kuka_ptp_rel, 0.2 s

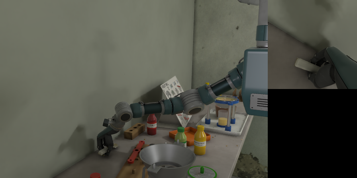R joints 55 0 -60 53 22 -67 55, 673 78 8, -10 6 -99, 99 -9 -11, 3, tips 15 39 122, 24 57 124, 3 56 123, -11 31 87, -22 41 96. Torso joints 733. Base. Camera 25 1013 540, 46 -86 -20, -88 -47 -1

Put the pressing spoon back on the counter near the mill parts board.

GRIP(5.3)
SET_thumb({thumb_x -0.3, thumb_y -2.0, thumb_z 0.4})
SET_index({index_x 0.2, index_y 1.0, index_z 0.3})
SET_middle({middle_x 0.0, middle_y 0.9, middle_z 0.2})
